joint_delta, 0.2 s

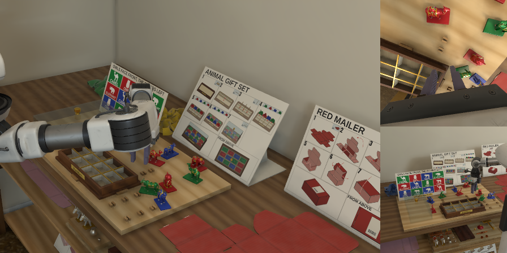R joints 52 103 -97 112 -80 79 21, 701 28 100, 0 1 -100, 61 -79 -1, 32. Torso joints 606. Base. Camera -77 -1132 913, 58 68 -44, 78 -62 5

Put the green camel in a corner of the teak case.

R490478500404491523203500
